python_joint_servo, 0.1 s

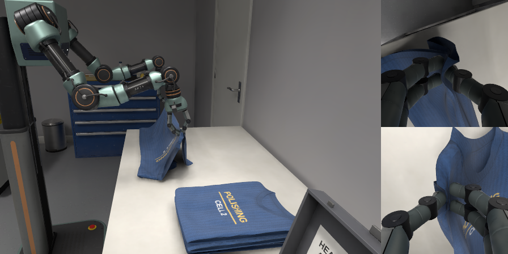R joints 26 15 84 14 -98 -169, 589 -344 195, 20 -2 -98, -95 23 -20, 2, tips 0 -6 146, 12 13 147, -12 13 147. L joints 34 2 73 3 -96 153, 636 251 198, 20 -1 -98, 87 -45 18, 0, tips 0 8 146, 12 -8 147, -12 -9 146. Torso joints 861. Base. Camera 336 -1391 559, 26 92 -31, 96 -26 2
right.servo_j([0.452, 0.268, 1.468, 0.242, -1.717, -2.944])
right.gripper.move(0.002)
right.move_thumb(0.000, -0.006, 0.146)
right.move_index(0.012, 0.013, 0.147)
right.move_middle(-0.012, 0.013, 0.147)
left.servo_j([0.601, 0.039, 1.274, 0.051, -1.672, 2.667])
left.gripper.move(0.000)
left.move_thumb(0.000, 0.008, 0.146)
left.move_index(0.012, -0.008, 0.147)
left.move_middle(-0.012, -0.009, 0.146)
torso.move(0.861)
base.move(0.000, 0.000, 0.000)

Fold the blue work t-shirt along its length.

right.servo_j([0.430, 0.278, 1.524, 0.254, -1.748, -2.930])
right.gripper.move(0.000)
right.move_thumb(0.000, 0.024, 0.127)
right.move_index(0.012, -0.011, 0.136)
right.move_middle(-0.012, -0.011, 0.136)
left.servo_j([0.568, 0.044, 1.348, 0.057, -1.701, 2.679])
left.move_thumb(0.000, -0.022, 0.128)
left.move_index(0.012, 0.015, 0.135)
left.move_middle(-0.012, 0.013, 0.135)
